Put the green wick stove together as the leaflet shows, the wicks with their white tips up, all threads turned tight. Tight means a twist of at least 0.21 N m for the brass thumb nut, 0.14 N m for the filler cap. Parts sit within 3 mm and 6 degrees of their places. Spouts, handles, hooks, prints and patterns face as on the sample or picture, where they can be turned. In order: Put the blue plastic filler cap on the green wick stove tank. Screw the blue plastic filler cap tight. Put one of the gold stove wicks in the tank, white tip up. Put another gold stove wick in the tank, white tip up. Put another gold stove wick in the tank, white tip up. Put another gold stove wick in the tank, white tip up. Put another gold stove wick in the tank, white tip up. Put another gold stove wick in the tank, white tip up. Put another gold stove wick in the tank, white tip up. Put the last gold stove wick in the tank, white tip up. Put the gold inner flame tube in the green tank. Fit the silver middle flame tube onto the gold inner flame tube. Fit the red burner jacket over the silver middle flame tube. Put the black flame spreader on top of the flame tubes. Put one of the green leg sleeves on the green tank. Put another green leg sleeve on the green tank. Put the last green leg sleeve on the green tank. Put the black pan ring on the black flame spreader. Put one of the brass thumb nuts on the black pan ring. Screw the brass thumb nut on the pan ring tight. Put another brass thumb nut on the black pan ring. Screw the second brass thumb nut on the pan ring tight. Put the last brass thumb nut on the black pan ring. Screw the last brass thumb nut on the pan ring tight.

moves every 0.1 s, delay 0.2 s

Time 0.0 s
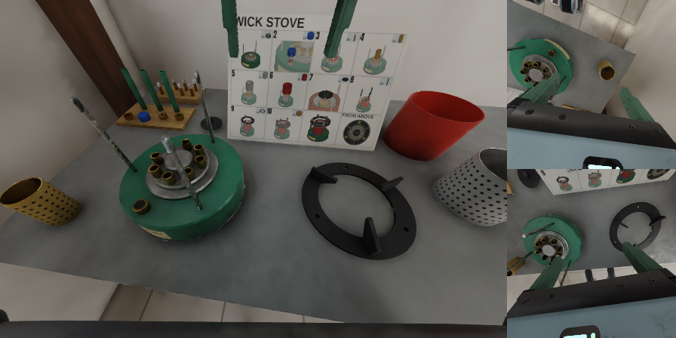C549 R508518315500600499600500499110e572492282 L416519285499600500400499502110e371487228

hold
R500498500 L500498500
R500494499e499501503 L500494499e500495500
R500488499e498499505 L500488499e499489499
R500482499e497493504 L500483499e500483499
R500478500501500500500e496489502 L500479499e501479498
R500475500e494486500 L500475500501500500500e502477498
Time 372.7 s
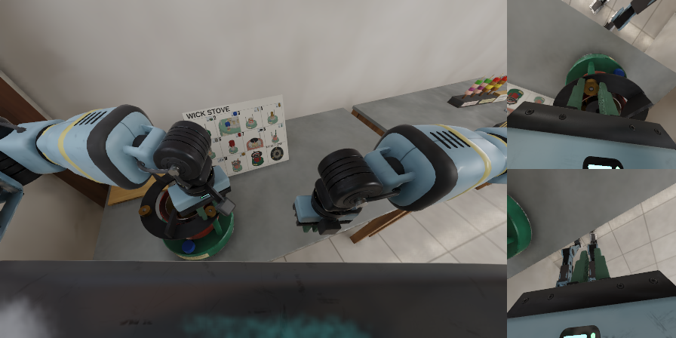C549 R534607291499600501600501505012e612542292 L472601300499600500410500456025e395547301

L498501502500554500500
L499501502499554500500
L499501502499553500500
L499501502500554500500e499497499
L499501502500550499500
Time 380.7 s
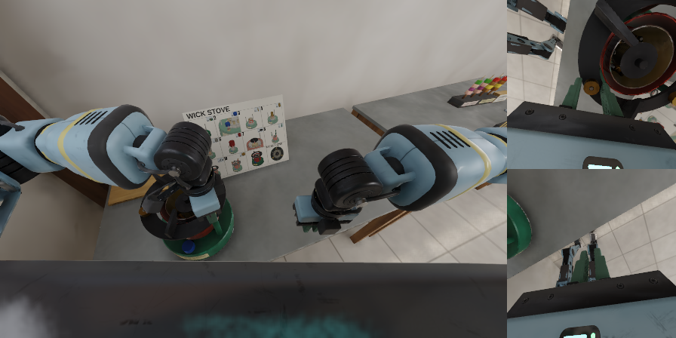C549 R534607291499600501600501505012e612542292 L472601301499600501452499588035e395547301

L500500500500445500500
L500500500500445500500
L500500500500445501500
L500500500501446501500e500499501
L500500500501445500500
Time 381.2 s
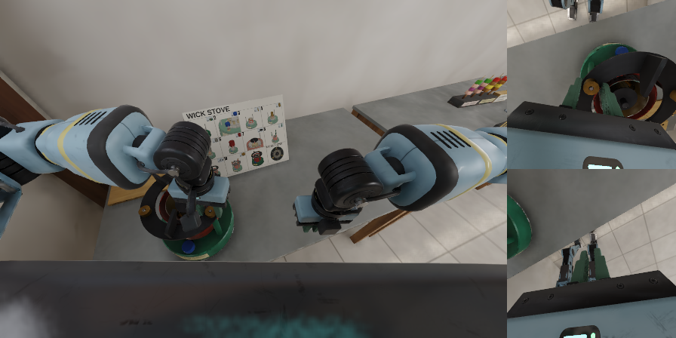C549 R534607291499600501600501505012e612542292 L472601300499600500400499504035e395547301

L500500500500445500500
L499500500500445500500
L500500500500445501500
L500500500500445501500e501499500
L500500500501445500500
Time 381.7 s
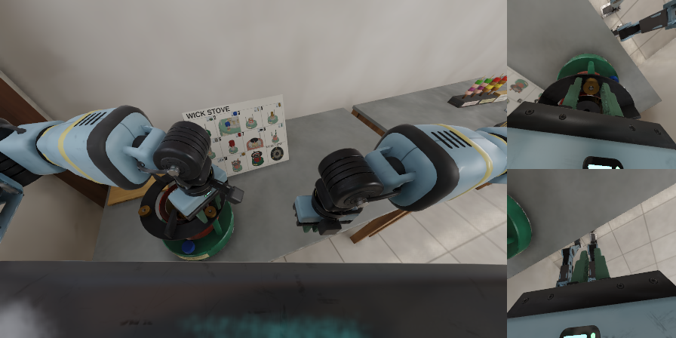C549 R534607291499600501600501505012e612542292 L472601300499600500445500416035e395548300

L500500500501446500500
L500501500500445500500
L500500500500445500500
L500500500501445501500e501499501
L500500500501445501500
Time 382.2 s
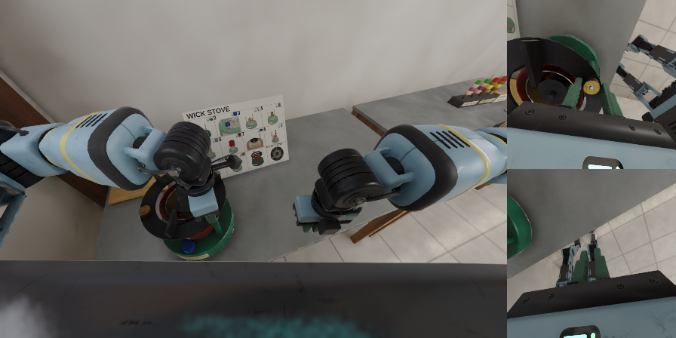C549 R534607291499600501600501505012e612542292 L472601301499600500545500411035e395549300

L500499500500446500500
L500500500500445500500
L500500500500445501500
L500500500500445501500e501499501
L500500500500445500500
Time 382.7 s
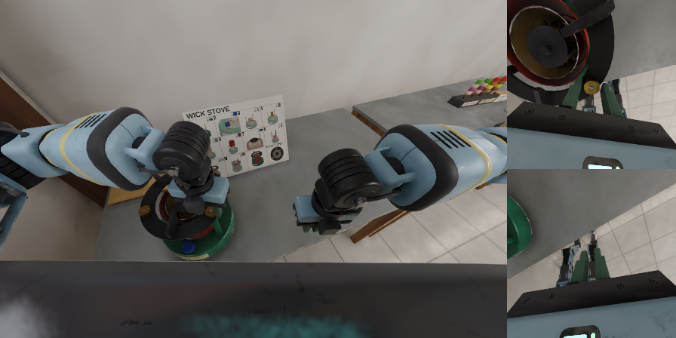C549 R534607291499600501600501505012e612542292 L472601301499600500600501493035e395550300

L500500500501445500500
L500500500501449501500
L500500500500468500500
hold
L500500500500498500500
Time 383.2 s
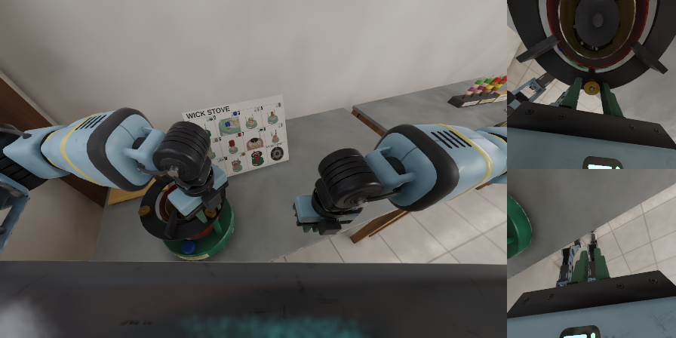C549 R534607291499600501600501505012e612542292 L472601300499600501559500581035e395551300

hold
hold
L500500500500503500484
L500500499500509500500
L500500499500526500500
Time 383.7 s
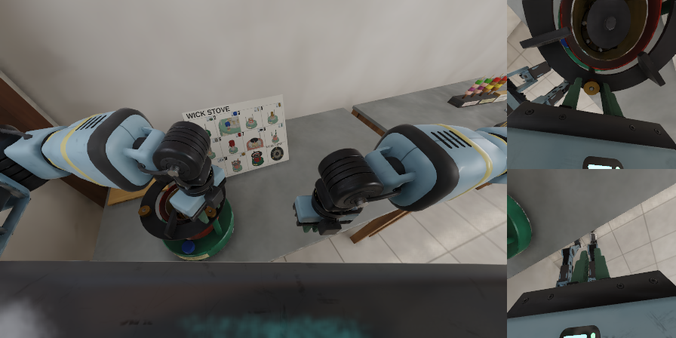C549 R534607291499600501600501505012e612542292 L472601300499600501550500587035e395551300

L500500499499545500500e500496500
L500500499499554500500
L500500499500556500500
L500500499500555500490
L500500500499555500500e500496501
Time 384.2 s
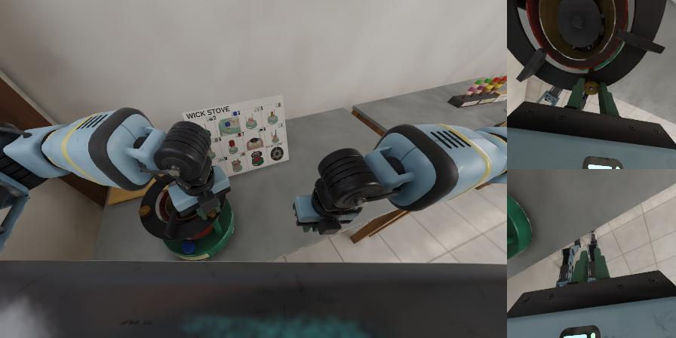C549 R534607291499600501600501505012e612542292 L472601301499600500590501545026e395550300

L500500500499555500500
L500500500499555500500
L500500500499556499500
L500500499499555499500e498496499
L500500500500554499500
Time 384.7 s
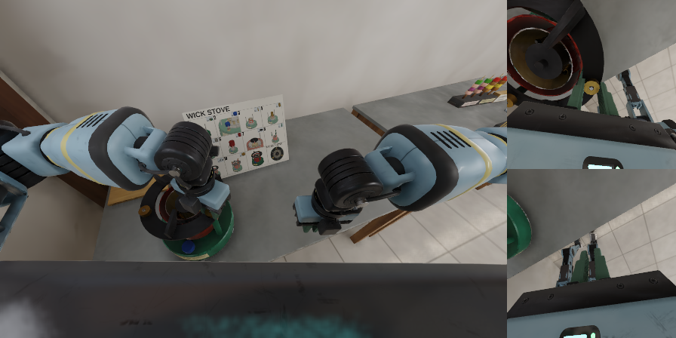C549 R534607291499600501600501505012e612542292 L472601300499600500584501445026e395549301

L500500499499555499500
L500500500499555500500
L500500499499555500500e500497501
L500500499499555500500
L500500499499555500500
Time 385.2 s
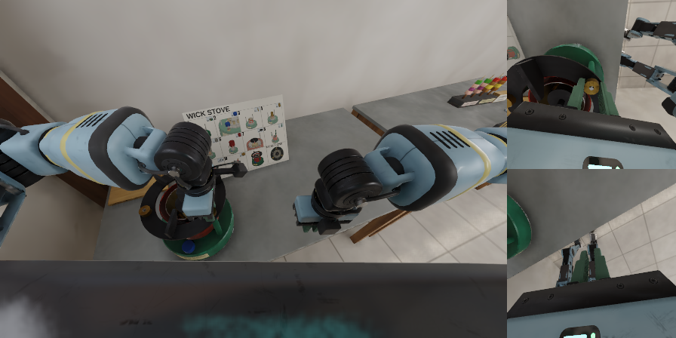C549 R534607291499600501600501505012e612542292 L472601301499600501496501400026e395549301

L500500499499555500500
L500500499499555500500e499497500
L500500499499556500500
L500500499499555500500
L500500499499555500500e500497500
